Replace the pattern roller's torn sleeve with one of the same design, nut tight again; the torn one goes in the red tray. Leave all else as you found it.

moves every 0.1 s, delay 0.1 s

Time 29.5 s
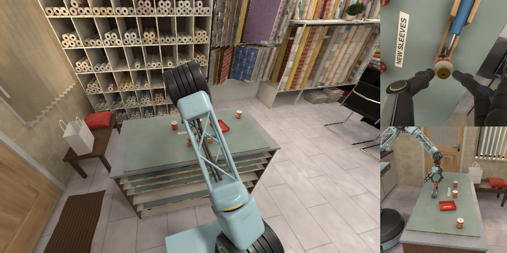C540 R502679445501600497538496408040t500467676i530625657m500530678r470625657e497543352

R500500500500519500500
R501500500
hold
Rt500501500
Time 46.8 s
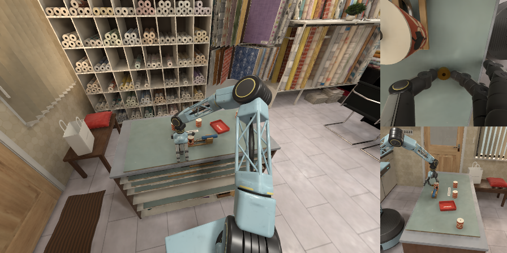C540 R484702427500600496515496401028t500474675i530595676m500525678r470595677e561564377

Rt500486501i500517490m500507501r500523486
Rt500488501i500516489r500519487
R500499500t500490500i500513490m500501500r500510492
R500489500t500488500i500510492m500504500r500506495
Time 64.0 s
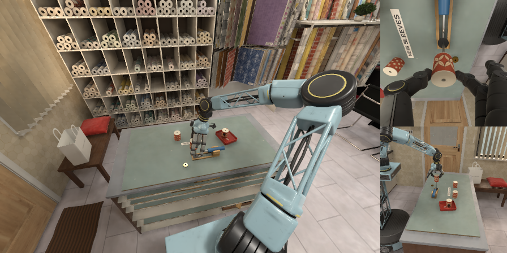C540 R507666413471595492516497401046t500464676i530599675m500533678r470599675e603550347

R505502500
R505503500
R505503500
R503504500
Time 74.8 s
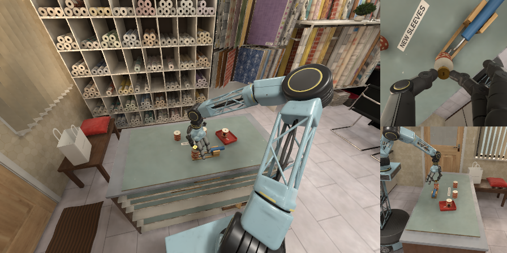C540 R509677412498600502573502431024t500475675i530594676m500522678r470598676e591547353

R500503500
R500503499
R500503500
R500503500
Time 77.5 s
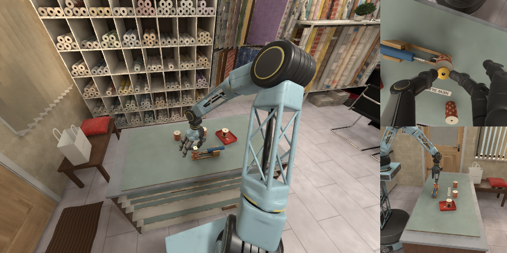C540 R510679413502600500406502467023t500476675i530594676m500522677r470595676e559529347

R499500500500552500500e481495497
R499500500500552500500
R500500500500553500500
R499500500500554500500
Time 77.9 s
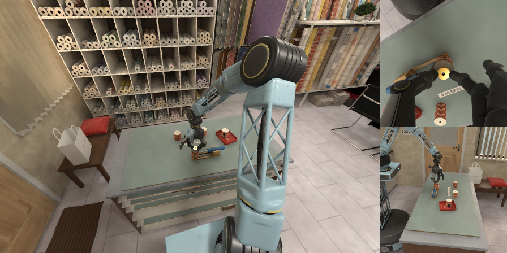C540 R510679413502600499408502539023t500476675i530594676m500522677r470595676e551527345

R499500500500554499500
R500500500499554499500
R499500500500554500500
R499500500500554500500
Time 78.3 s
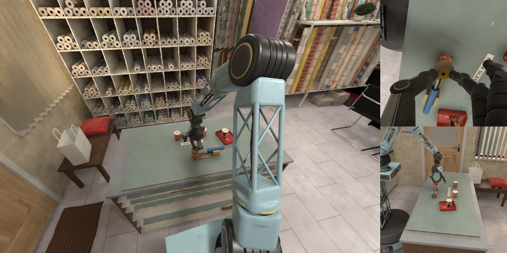C540 R510679413501600497461503592023t500476675i530594676m500522677r470595676e542525343

R500500499500553499500e484498495
R500500499500553499500
R500500499500552499500
R499500499500552500500
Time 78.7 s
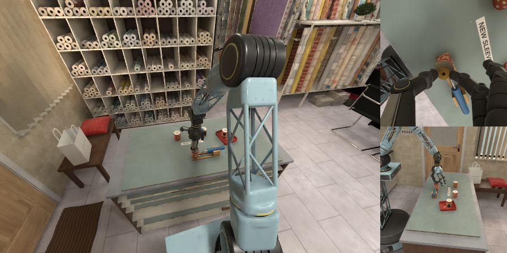C540 R510678413499600497536503593023t500476675i530594676m500522677r470595676e535524340

R499500500500551500500
R499500499500551499500
R499500499500552499500
R499500499500552499500
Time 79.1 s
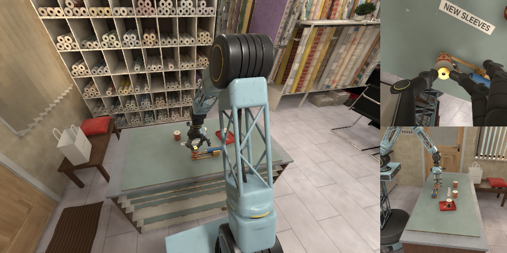C540 R510678413498600499590503544023t500476675i530594676m500522677r470595676e527523338

R500500499500552499500
R499500500500552499500
R499500500500552499500e481501496
R499500499500551499500
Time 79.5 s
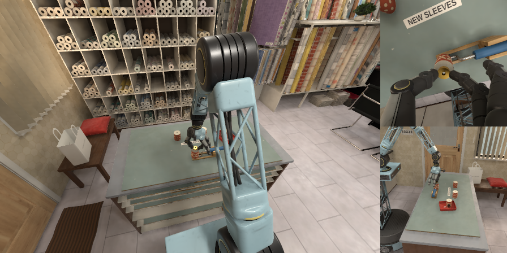C540 R510678413498600500596502472023t500476675i530594676m500522677r470595676e518523336

R500500499500551499500
R499500499500551499500
R499500499499552499500
R499500499499543499500t500506498m500490497
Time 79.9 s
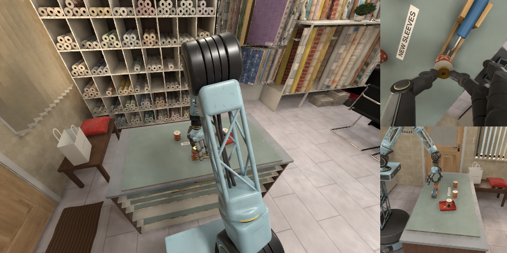C540 R510679413499600502552502415023t500476675i530594676m500522677r470595676e510524334

R499500500500525499500t500501500m500499500
R500500499500509500500t500499500m500501500
hold
Rt500499500
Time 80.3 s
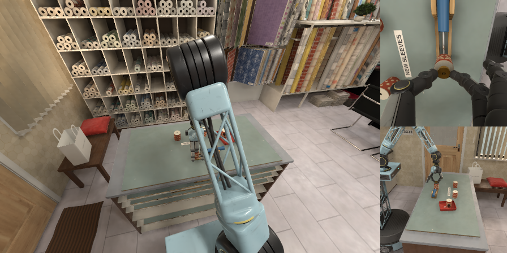C540 R510678413500600502513502401026t500475676i530594676m500524678r470595676e504525332

Rm500501500
Rt500496500m500504500
R500500500t500493500i500514493m500506500r500514492
Rt500493500i500517491m500504500r500517491
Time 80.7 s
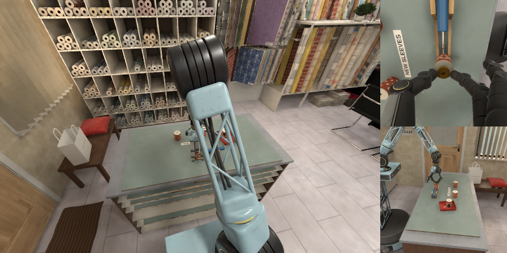C540 R510679413499600502513502401029t500473676i530594676m500525678r470595676e504525332

Ri500517490r500517490
R500500500500491500500t500499500i500516489m500501500r500514490
R500500500500471500500i500513490r500513490
R501500501500455500500i500510492
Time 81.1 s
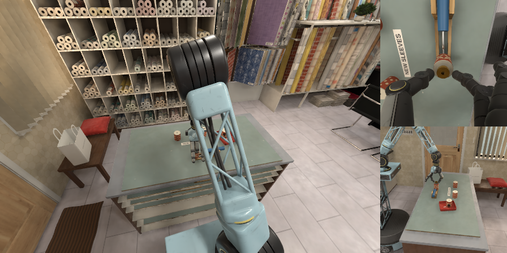C540 R509679413499600501517501402039t500467676i530614665m500529678r470614665e505525333

R501500501499449500500r500506495
R500500500499448500500i500503498
R500500500500448501500
R500499500500448501500
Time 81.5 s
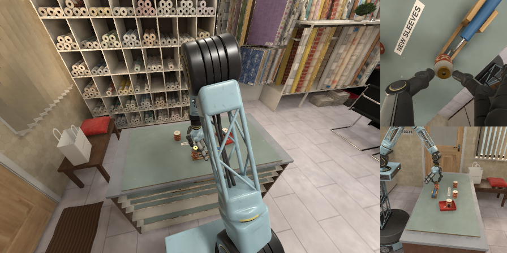C540 R510679413500600500576500435039t500467676i530624657m500530678r470624658e512524335

R501499500500449501500
R500500500500449500500
R500500500500449500500
R500500501500448500500
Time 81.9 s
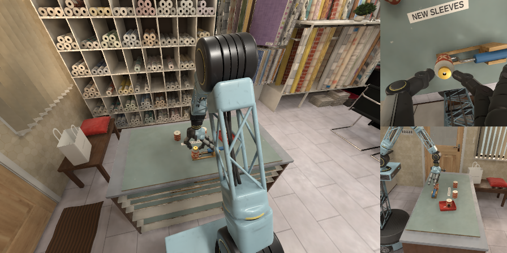C540 R510679413500600500600500503039t500467676i530625657m500530678r470624657e520523337

R500500501500448501500
R500501500500449501500
R500500499500449500500
R500500499500448500500
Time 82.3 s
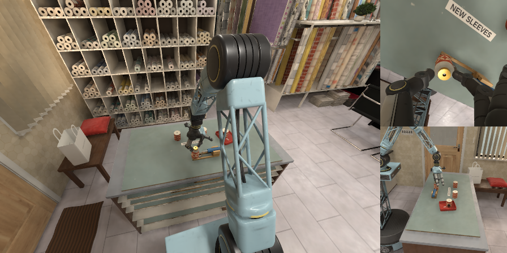C540 R510679413500600500572500570039t500467676i530624657m500530678r470624657e527523338

R500500500500448501500
R500500500500449501500e524502506
R500500500500449501500
R500500500500449501500
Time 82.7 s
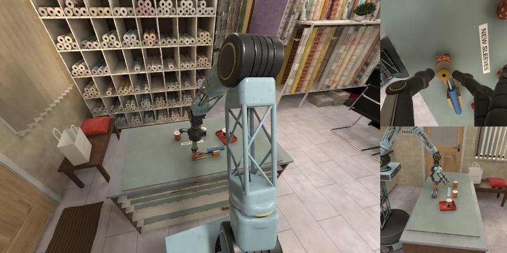C540 R509679413500600500505500600039t500467676i530624657m500530678r470624657e535524340

R500500500500448501500
R500500500500448501500
R500500500500449501500
R501500500500449501500
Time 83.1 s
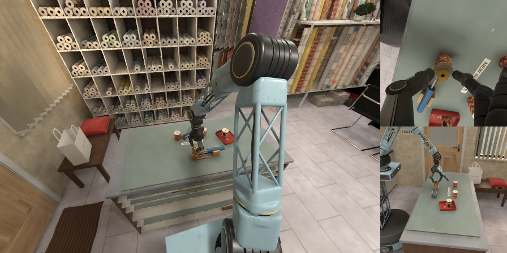C540 R509679413500600500436499577039t500467676i530624657m500530678r470624657e545525342

R501500500500449501500
R500500500500448501500e528509507
R500500500500448501500
R501500500500449501500
